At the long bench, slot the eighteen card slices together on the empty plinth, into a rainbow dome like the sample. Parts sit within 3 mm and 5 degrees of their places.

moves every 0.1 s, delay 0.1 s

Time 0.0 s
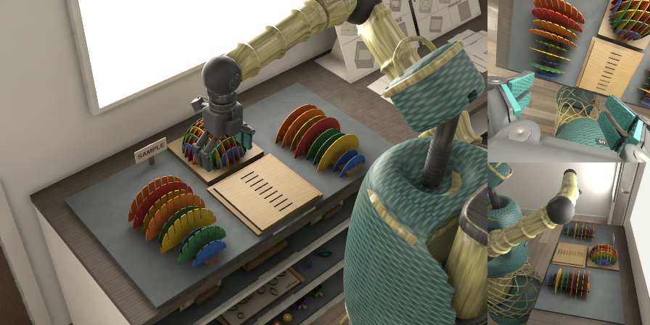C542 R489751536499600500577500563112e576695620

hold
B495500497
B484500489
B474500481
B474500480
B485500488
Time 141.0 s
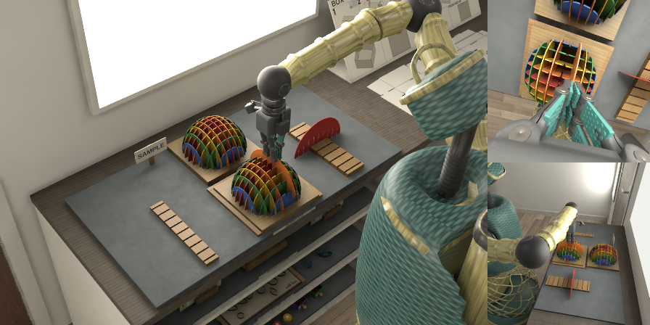C542 R521786576500600500577500563002e622713640

R500508500
R500503499
R500501499
R500500500
hold
R500499500500500500510
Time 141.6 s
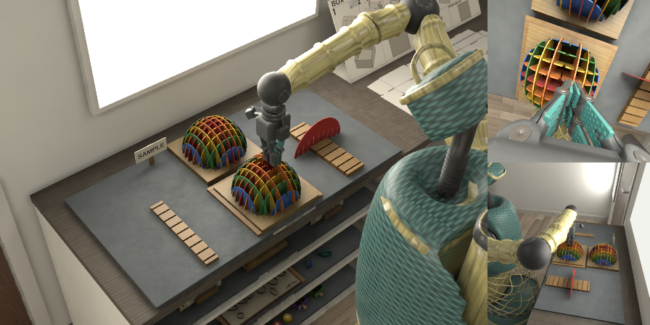C542 R521789576500600500577500563002e621714640

hold
hold
R499495501
R498491503
R498492510500501500500
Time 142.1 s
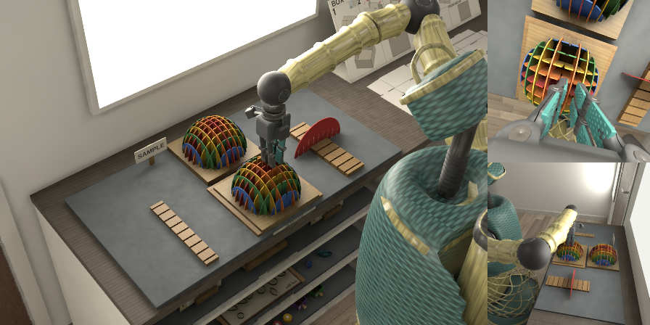C542 R521787577500600500577500564016e622714640

R500496519500504500500e511506505
R510499527500513500500e523505507
R520500531500522500500
R526499530500527500494
R526500529500529500500
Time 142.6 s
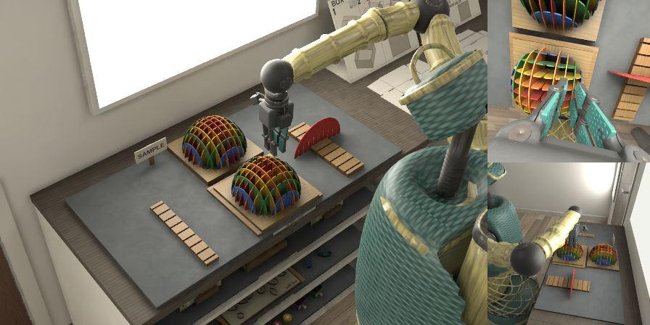C542 R526785589499600500590500544016e635714643

R524500528500529500500
R523500528500530499500
R523500526501530499500
R522500526501530499500
R523499526500529500500
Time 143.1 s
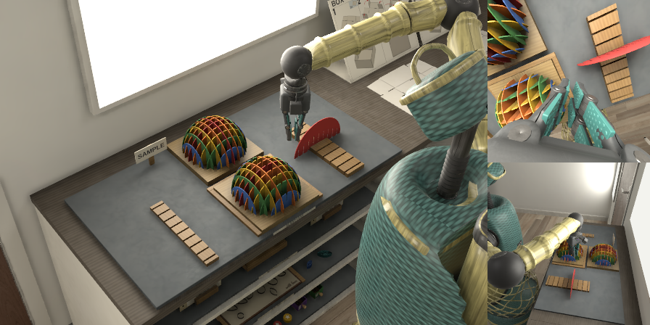C542 R539786604500600500599500489010e654713643

R523499527500529500500
R524500527500529499500
R524500528500529499500e530504498
R525499529501528499500e531505498
R525501529501525499500
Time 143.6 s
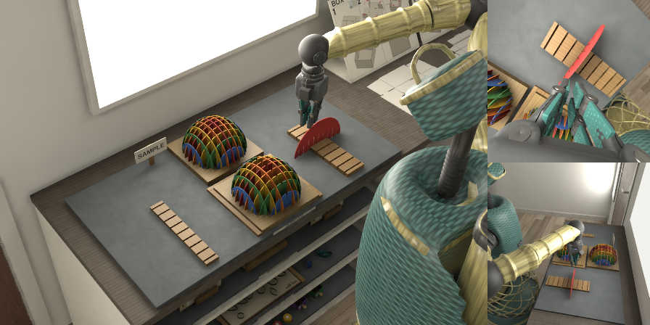C542 R552785619500600499579500439010e671714642

R519503522500517500500
R512505514500509500500
R505508506
R501510501
R499508499
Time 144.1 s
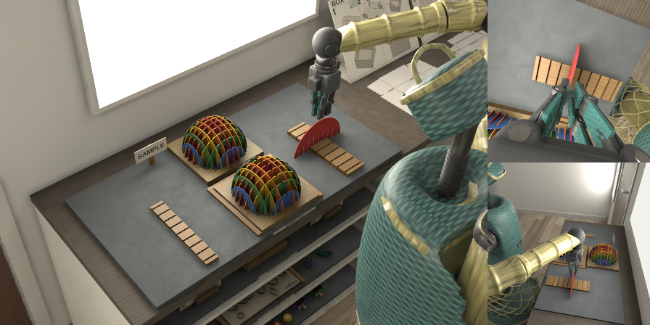C542 R560788628499600499564500423010e678716641

hold
hold
hold
hold
R500505500
R500510500
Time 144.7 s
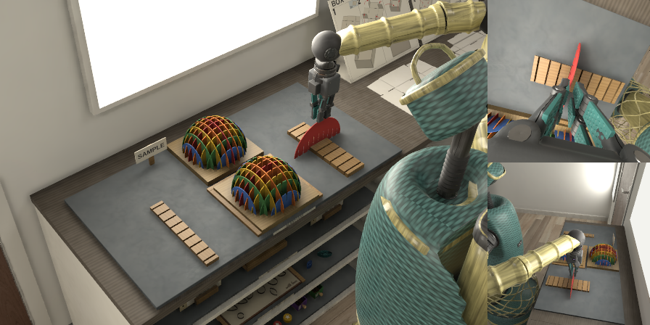C542 R560790628500600500564500423010e678717641

R500512499
R500510499500501500490
R500506499
hold
hold
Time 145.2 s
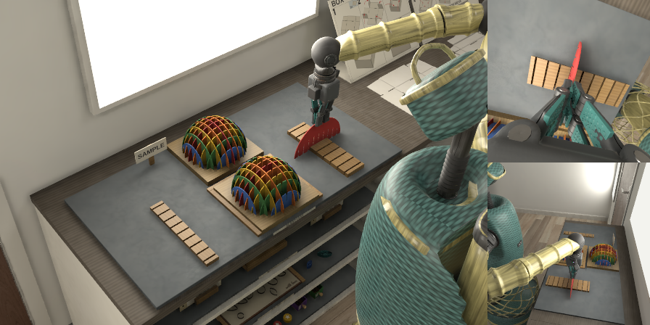C542 R560795628500600500563500422002e677718642

R500500500
R500495500
R499486500
R499472500
R499460499
R499451498
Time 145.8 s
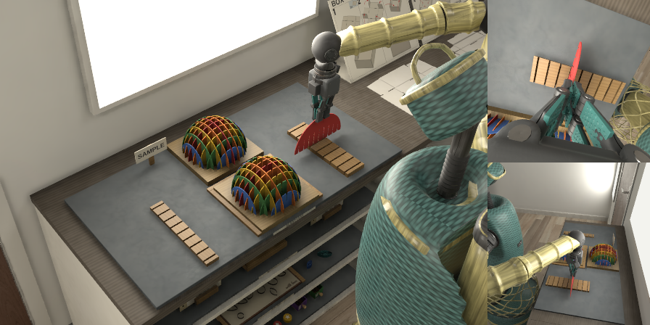C542 R560789628500600499563500422002e678716641

R497448496501499499500e498482492
R490451488500493499500
R483460479500487500500
R477473471500479500500
R474485466500473500500
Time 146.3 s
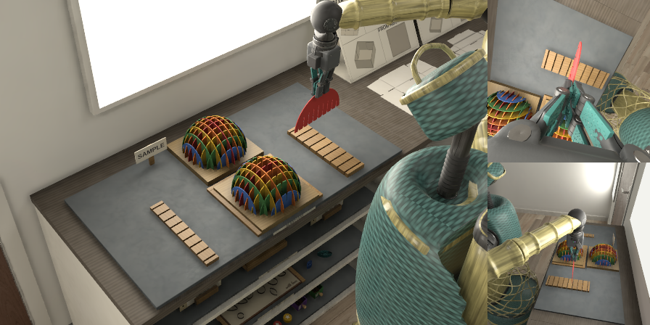C542 R556763623500600500570500429002e675706637

R473495467500470500500
R475500468499469500500
R476500468499470500500
R476500469499470501500
R476500469500470501500
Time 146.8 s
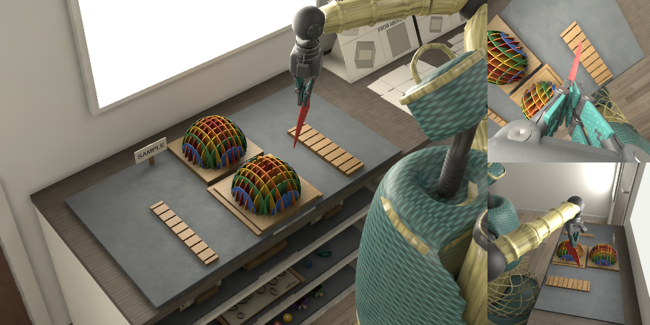C542 R542760605500600500597500476002e658702637

R477500470500470500500
R476500469500470500500
R475500468499470500500e463506501
R474500466499470500500
R473500465499471501500
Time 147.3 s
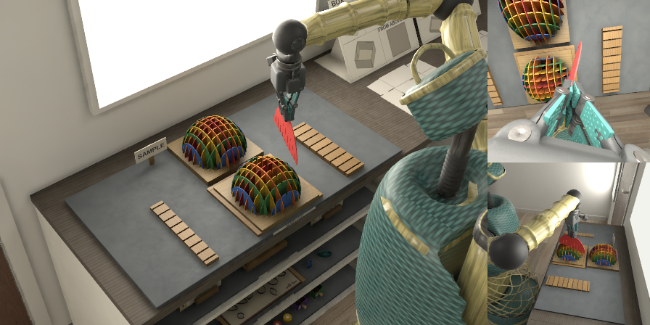C542 R528760587500600500593500537002e634704637

R475500467500478501500
R479500473500485501500
R487503483
R494506492500498500500
R499509497
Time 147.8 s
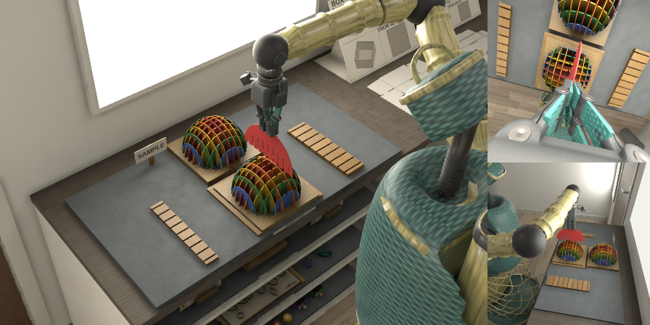C542 R517760574500600500578500563002e621704635

R500510499
R500506500
hold
R500500500
hold
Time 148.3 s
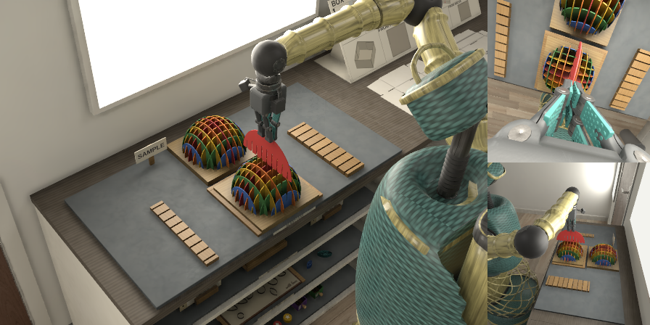C542 R517764573500600501577500563002e620705635

hold
R500503500
R500506500
R500508500
R500510500
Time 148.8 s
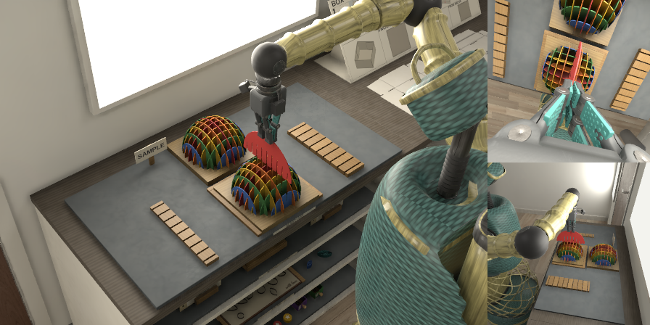C542 R517766573500600501577500563002e620706635

R500514500
R500519500
R500522499
R500523499
R500524500
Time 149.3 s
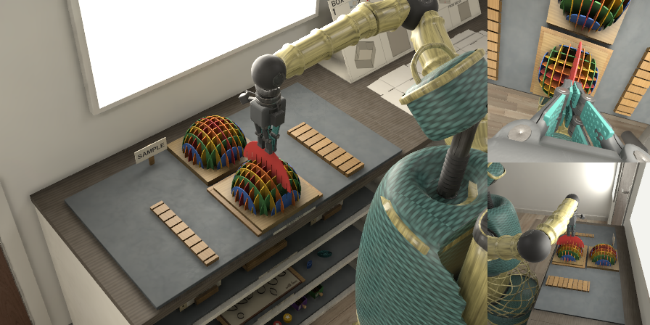C542 R517776573500600501577500563002e618710637

R500524500
R500522500
R500519499
R500514499
R500509500
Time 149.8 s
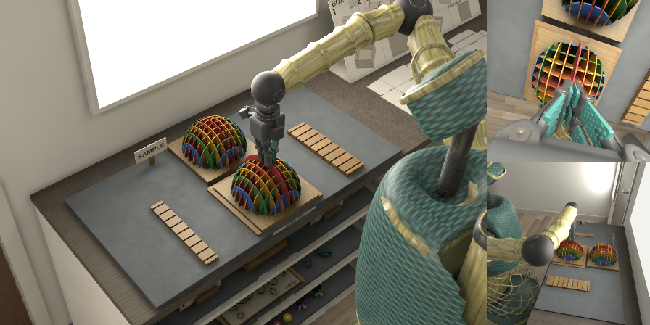C542 R517787573500600501577500563002e617714639

R500504500
hold
hold
R500500500500500500510
hold
R500499500500500500505
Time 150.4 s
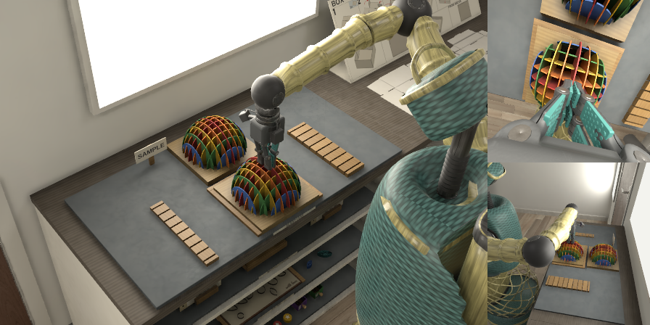C542 R517788573500600500577500563003e616715639

R500494499
R501487499500500500540
R504475500500500500540
R509467501500500500540
R521467502500500500540
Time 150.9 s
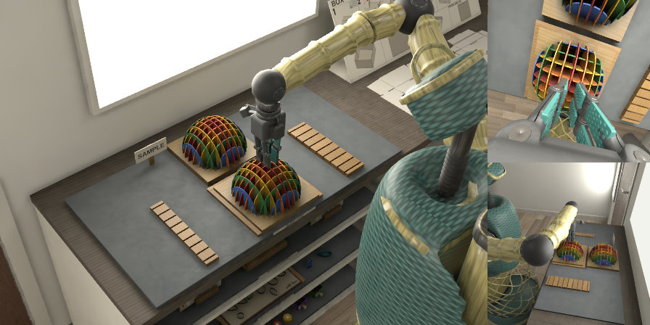C542 R518781573500600500577500563039e620711638

R533472503500500500540
R540475504500500500540e540495505
R541477503500500500528
R539479503
R536481503
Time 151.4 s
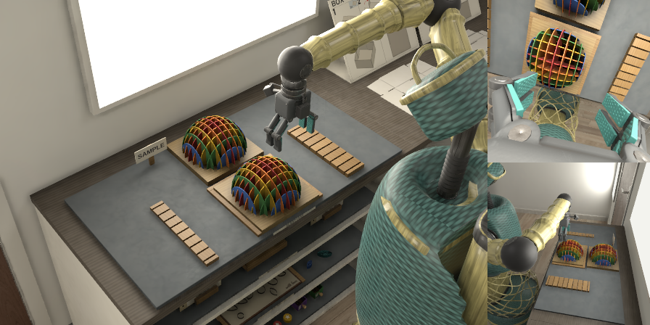C542 R537766575498600501577501563112e641707640

R527486502
R516491501
R507497500
hold
R500500500
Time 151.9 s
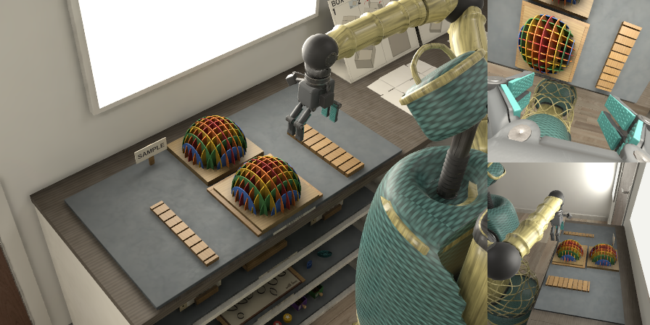C542 R547761575499600500577501563112e649706640

hold
hold
hold
hold
hold
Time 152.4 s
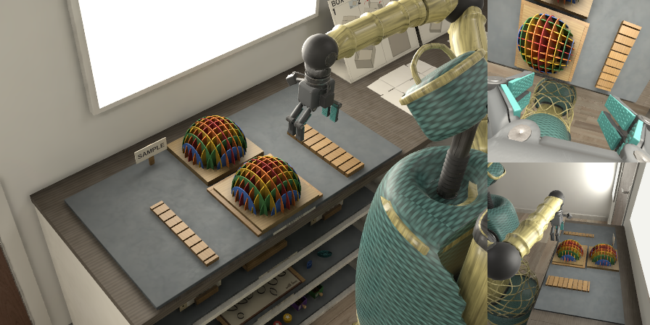C542 R547761575499600500577500563112e649706640

hold
hold
hold
hold
hold
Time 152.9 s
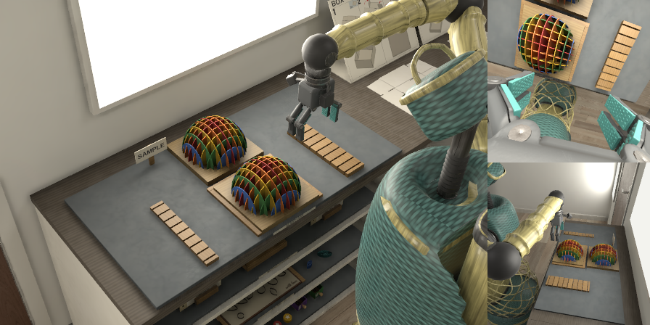C542 R547761575499600500577500563112e649706640

done
